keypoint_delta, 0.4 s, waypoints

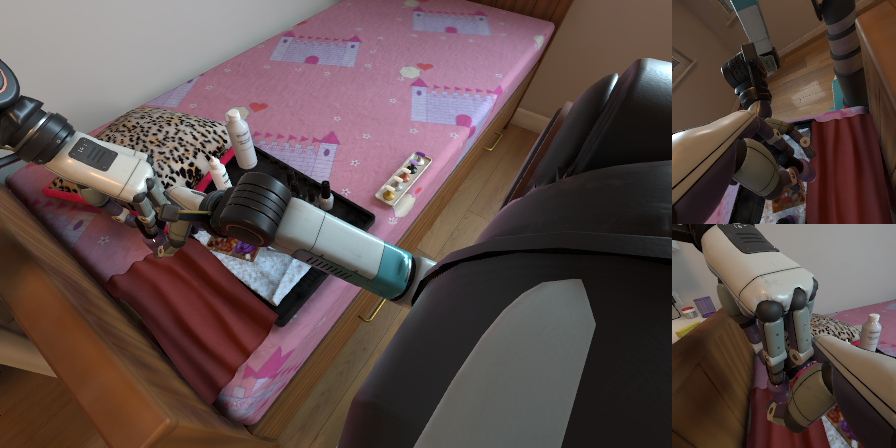R -283 422 283, -69 67 -29, -42 -4 91, 39, tips 15 21 122, 24 74 123, 6 74 123, -8 32 78, -18 33 69. L -284 378 281, -7 100 2, -100 -7 5, 12, tips 15 -33 122, 24 -61 122, 6 -58 123, -8 -29 64, -17 -31 57. Camera 614, 0 81 59, 100 0 0

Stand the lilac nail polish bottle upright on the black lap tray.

R507513503480475496485475488t500500500i500500500m500500500r500500500l500500501 L500500500512500499488499501t501479492i498510497m500512494r500500499l501500501
